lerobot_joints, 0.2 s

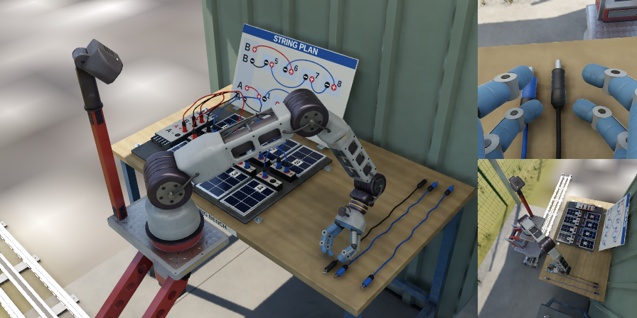R joints 30 66 84 -28 77 -101, 574 -332 45, -77 -8 -63, -3 100 -9, 43, tips 18 -29 147, 18 30 147, -18 23 146, -18 -23 147. Torso joints 513. Camera -415 -1007 1267, 55 60 -58, 71 -70 -6
{"j1.pos": 29.8, "j2.pos": 66.2, "j3.pos": 83.7, "j4.pos": -27.6, "j5.pos": 76.8, "j6.pos": -100.8, "grip.pos": 34, "thumb_x.pos": 18.4, "thumb_y.pos": -29.3, "thumb_z.pos": 146.8, "index_x.pos": 18.4, "index_y.pos": 30.0, "index_z.pos": 146.9, "middle_x.pos": -18.4, "middle_y.pos": 22.8, "middle_z.pos": 146.4, "ring_x.pos": -18.4, "ring_y.pos": -22.6, "ring_z.pos": 146.8, "t1.pos": 513.1}

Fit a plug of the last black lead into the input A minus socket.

{"j1.pos": 30.3, "j2.pos": 64.5, "j3.pos": 88.9, "j4.pos": -29.1, "j5.pos": 70.9, "j6.pos": -97.2, "grip.pos": 34, "thumb_x.pos": 18.4, "thumb_y.pos": -29.2, "thumb_z.pos": 146.7, "index_x.pos": 18.4, "index_y.pos": 29.9, "index_z.pos": 146.6, "middle_x.pos": -18.4, "middle_y.pos": 22.7, "middle_z.pos": 146.4, "ring_x.pos": -18.4, "ring_y.pos": -22.9, "ring_z.pos": 146.5, "t1.pos": 513.0}
